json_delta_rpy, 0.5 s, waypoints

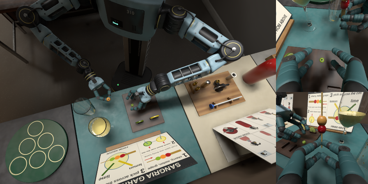R 480 36 88, 48 82 -31, 86 -50 -1, 0, tips 19 -6 130, 19 6 130, -19 2 128, -19 -8 129. L 450 171 76, 47 -49 -73, -73 -69 0, 49, tips 19 32 131, 19 -33 131, -19 -32 131, -19 32 131. Camera 620 229 795, -32 -7 -95, -34 94 5

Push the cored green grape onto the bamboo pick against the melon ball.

{"right": {"position": {"x": -0.1, "y": 0.0, "z": 0.0}, "rotation": {"roll": 0.1, "pitch": 0.0, "yaw": 0.0}, "thumb": {"thumb_x": -0.1, "thumb_y": 24.8, "thumb_z": -15.9}, "index": {"index_x": 0.0, "index_y": -38.1, "index_z": -34.0}, "middle": {"middle_x": 0.0, "middle_y": -31.3, "middle_z": -26.8}, "ring": {"ring_x": 0.0, "ring_y": 34.0, "ring_z": -26.0}}, "left": {"position": {"x": 8.4, "y": -7.7, "z": -31.9}, "grip": 0.28, "thumb": {"thumb_x": 0.0, "thumb_y": -9.4, "thumb_z": 0.0}, "index": {"index_x": 0.0, "index_y": 10.0, "index_z": 0.1}, "middle": {"middle_x": 0.0, "middle_y": 9.0, "middle_z": 0.1}, "ring": {"ring_x": 0.0, "ring_y": -9.0, "ring_z": 0.1}}}
